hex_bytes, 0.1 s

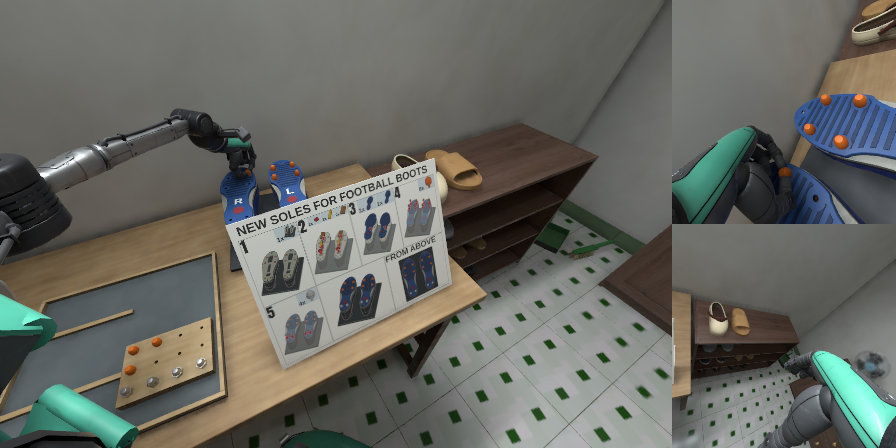R 463 3 208, 0 100 0, 34 0 94, 96, tips 15 -12 123, 21 106 124, 4 106 125, -13 107 122, -28 104 102. L -269 419 633, 0 100 0, -25 0 -97, 4, tips 17 -33 107, 19 -58 109, 7 -45 63, -10 -43 56, -22 -42 51. Base. Head 20 39. Camera 555, -3 71 71, 100 4 0

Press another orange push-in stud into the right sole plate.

800800800800800800000800800800800800800800800800800800800800800800800800800800800800FD37F482D81A7F87CD819800800800800800800800800800800800800800800
